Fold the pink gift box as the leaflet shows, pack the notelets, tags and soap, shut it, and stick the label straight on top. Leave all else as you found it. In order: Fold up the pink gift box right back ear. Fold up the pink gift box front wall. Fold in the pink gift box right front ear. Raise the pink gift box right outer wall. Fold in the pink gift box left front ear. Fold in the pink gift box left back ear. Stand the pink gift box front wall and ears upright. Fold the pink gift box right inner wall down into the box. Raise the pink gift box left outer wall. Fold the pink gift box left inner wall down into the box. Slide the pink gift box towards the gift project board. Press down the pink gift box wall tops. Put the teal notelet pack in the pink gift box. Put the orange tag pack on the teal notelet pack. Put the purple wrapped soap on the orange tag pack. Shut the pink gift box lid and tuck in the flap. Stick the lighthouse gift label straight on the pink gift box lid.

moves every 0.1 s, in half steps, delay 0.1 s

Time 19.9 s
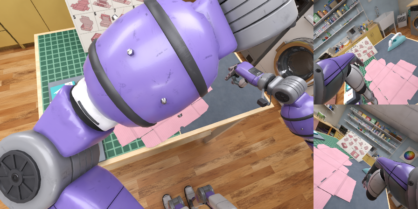C565 R584641345479592533450461577000t522544581i518548625m506544575r490540566e654633260 L518574311500600500530500405072t515512623i515395624m506457575r490460566e468563254

hold
hold
hold
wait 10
R482510518504502502500 L474538512504504500500t500499500i500505501
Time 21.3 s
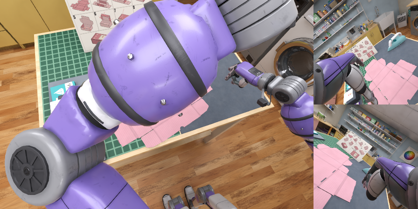C565 R584640345479592533450461577000t522544581i518548625m506544575r490540566e654633260 L518573311500600500530500405072t515512623i515395624m506457575r490460566e469563255

R465520536505502503500 L448578521510506503500t500494502i500510502e456552454
R451526545505502503500 L431600527512506503500t500489501i500510501e447566439
R453522546507502503500 L432596527513508502500t500492501i500507501e455562436
R456522545509504504500 L437596525513508502500i500503500e462560435
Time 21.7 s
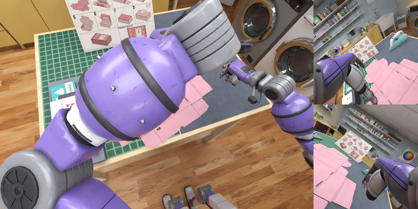C565 R577644353477590536451457576000t522544581i518548625m506544575r490540566e645636264 L508589316499600507527507404058t515504625i515405625m506457575r490460566e460575244

R459526544506504505500 L437596525513508502500t500499500e467554435
R457524544506502505500 L437596525514508502500t500496501i500506501m500500499e474548439
R457524544507502503500 L436594527514506502500t500498500i499500500m500500499
R456524545509504504500 L434598526513506502500t500497500i500503500
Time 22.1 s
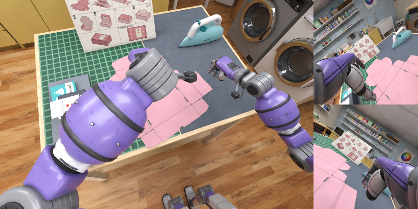C565 R568649362475588541454452575000t522544581i518548625m506544575r490540566e634638268 L495609321497599516521516403053t515500625i515409626m506456574r490460566e454585231

R456524545507504503500 L436596527513508502500t500492500i501508500m500500498r500500498
R456524545507504503500 L436596527514508502500t500485500i501515500m500500497r500500497
R456524545507502503500 L433598528514508502500t500502500i500495500m500500501r500500501
R457526544507502503500 L434596526513506502500r500500502
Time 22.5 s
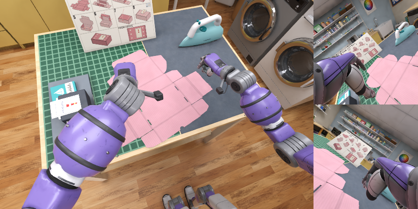C565 R559654372474585545457448574000t522544581i518548625m506544575r490540566e623637273 L481628327497597524515525404037t515490625i516419626m506456572r490460564e453593223

R459526544507504503500 L434598526513506502500e506528487
R465536536505504504500 L436600527514506502500t500504499
R474546530505502503500 L438598528514506502500
R485558522 L454606527508504502500
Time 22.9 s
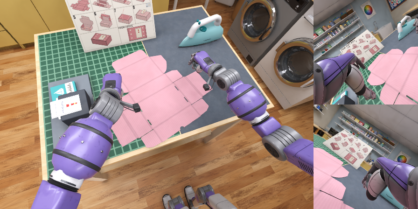C565 R551659380473583549460444572000t522544581i518548625m506544575r490540566e615635276 L469646332497595532510532406053t515499625i515407626m506456574r490460566e454598222

R492558516 L469604523504502500500
R497538507 L487568514
R499514502 L496524505502500501500
hold
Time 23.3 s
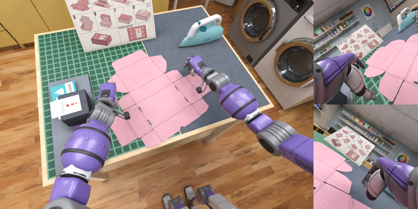C565 R549670384472582550460443572000t522544581i518548625m506544575r490540566e610632279 L462665337497593535508536407053t515500624i515407626m506456574r490460566e459606226

hold
R498520495 L501518498
R496536489 L502534496
R498536490 L502536496
